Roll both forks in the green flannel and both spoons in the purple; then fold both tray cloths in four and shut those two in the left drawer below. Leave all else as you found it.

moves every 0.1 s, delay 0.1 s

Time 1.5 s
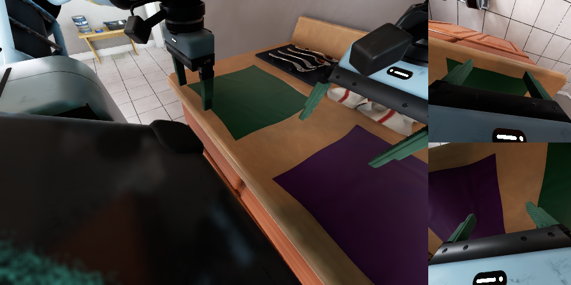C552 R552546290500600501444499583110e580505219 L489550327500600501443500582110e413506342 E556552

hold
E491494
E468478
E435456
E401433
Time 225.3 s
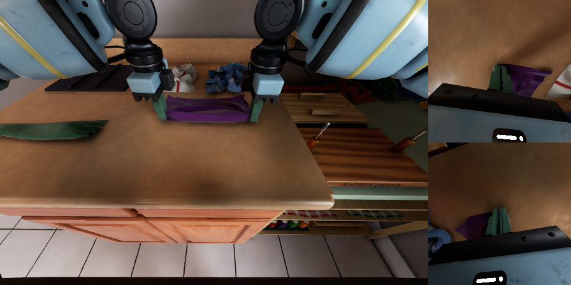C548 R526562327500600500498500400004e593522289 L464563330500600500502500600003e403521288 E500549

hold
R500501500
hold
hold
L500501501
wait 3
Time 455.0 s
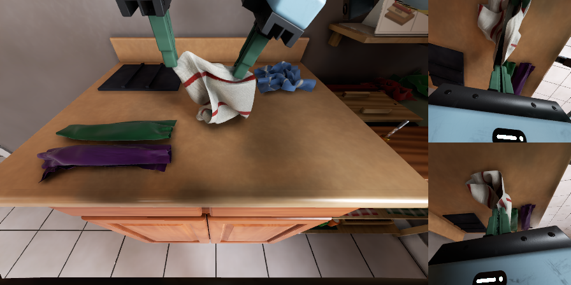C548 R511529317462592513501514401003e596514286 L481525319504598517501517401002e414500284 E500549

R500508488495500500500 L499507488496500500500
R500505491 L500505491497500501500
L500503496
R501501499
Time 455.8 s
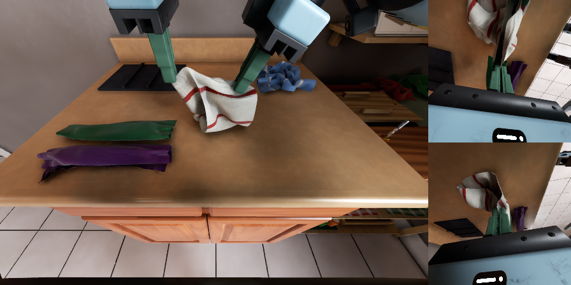C548 R511532312462592508501509400003e598516286 L481528315503599512501512401002e413501284 E500549

hold
R500496503 L500496503501500499500
R500491507502500499500 L500491506502500499500
R499486511504500499500 L500486510504500500500
R500483514506500500500 L500483513506500500500
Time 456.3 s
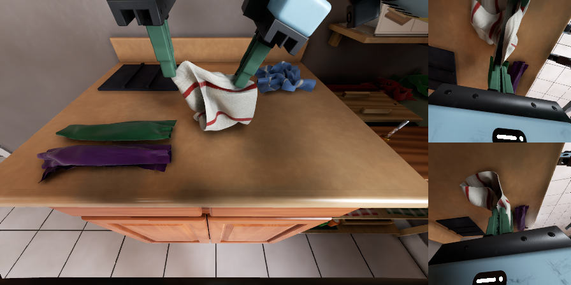C548 R511528315463592510501512401003e596514286 L481525317503599515501515401002e414500284 E500549

R500480516507500500500 L500480516508500500500
R500479517508500500500 L501478517508500500500
R499478517508500499500e493486497 L500478517508501500500
R500477518508500499500e492485497 L500478517508501499500
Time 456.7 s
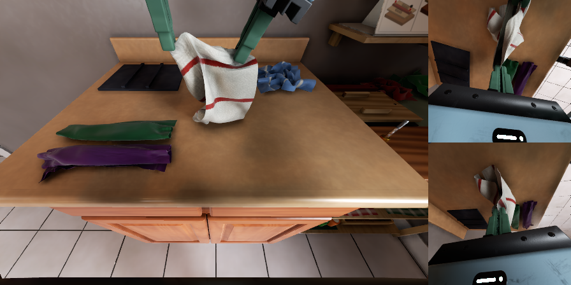C548 R511519322463591520501523403003e593509285 L481516324503597526500526403002e417496282 E500549

R499478518508500500500e493487497 L500478518509500499500
R499478519509500500500 L500478519509500500500
R500478519510500500500 L500479519509500500500
R499477519510500500500 L500479518509500500500
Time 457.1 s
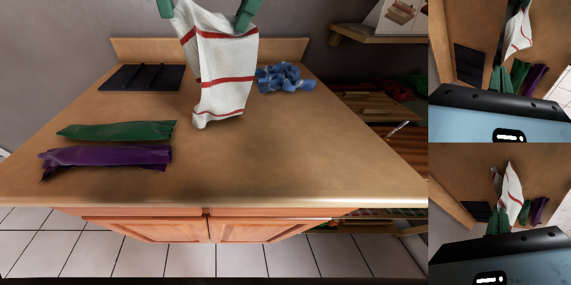C548 R511510330463587532502535406003e589504284 L481507332504592538500538407002e420493281 E500549

R499478518509500500500 L500478518510500500500
R499478518509500500500 L500479518510500500500
R499480517509500500500 L500480517509500500500e505491494
R500481516509500500500 L500481516509500500500
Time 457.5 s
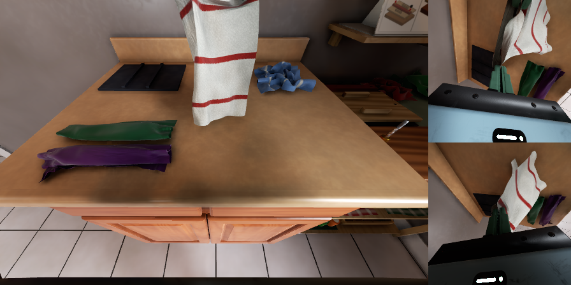C548 R510500338463582543502547412003e585500284 L480497340504586550500550414002e423489279 E500549

R500485513507500501500 L500485512507500500500
R499489509504500501500 L500490509504500500500
R500494505502501500500 L500494505
hold
